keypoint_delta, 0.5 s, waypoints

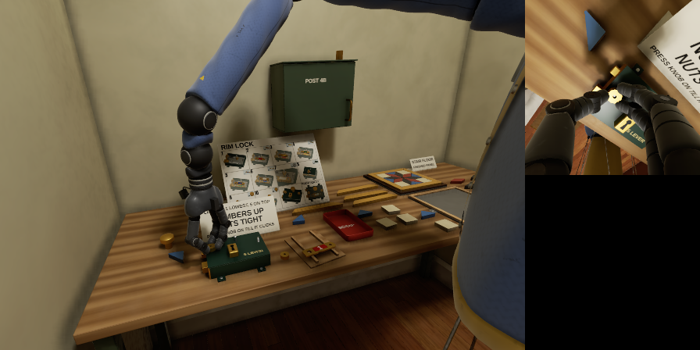R -168 420 620, 0 100 1, 58 -1 81, 11, tips 0 -17 175, 15 16 177, -15 16 177. Base. Camera 484, -2 34 94, 100 5 0

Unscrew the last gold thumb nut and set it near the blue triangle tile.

R502498500525500505475500492t500523488i500482493m500483492 B500500500
